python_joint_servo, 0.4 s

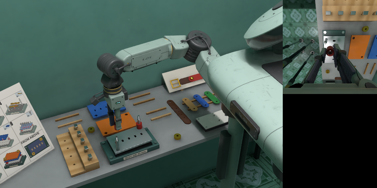R joints -3 111 -80 104 -67 95 13, 466 400 944, 1 0 -100, 99 12 1, 21. Torso joints 593. Base. Camera -557 571 1774, 80 -21 -57, -29 -96 -5
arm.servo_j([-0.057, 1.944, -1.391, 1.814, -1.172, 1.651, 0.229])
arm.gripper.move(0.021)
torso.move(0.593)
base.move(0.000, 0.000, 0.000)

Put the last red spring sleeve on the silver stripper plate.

arm.servo_j([-0.096, 1.932, -1.416, 1.834, -1.184, 1.618, 0.271])
arm.gripper.move(0.012)
